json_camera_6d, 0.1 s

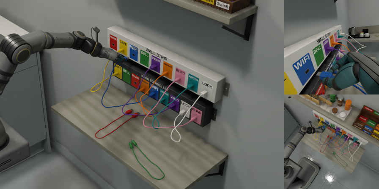R -85 -154 1788, 55 20 81, 70 41 -58, 4, tips 14 28 104, 13 52 106, 5 37 53. Base. Camera 1139, 3 -83 -55
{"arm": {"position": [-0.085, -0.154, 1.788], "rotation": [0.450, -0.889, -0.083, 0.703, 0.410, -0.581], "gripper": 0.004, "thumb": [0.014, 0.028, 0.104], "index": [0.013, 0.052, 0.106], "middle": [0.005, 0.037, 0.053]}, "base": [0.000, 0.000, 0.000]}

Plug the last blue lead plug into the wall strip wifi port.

{"arm": {"position": [-0.083, -0.155, 1.790], "rotation": [0.450, -0.889, -0.083, 0.703, 0.410, -0.581], "gripper": 0.000, "thumb": [0.015, 0.034, 0.102], "index": [0.014, 0.045, 0.103], "middle": [0.005, 0.037, 0.054]}, "base": [0.000, 0.000, 0.000]}
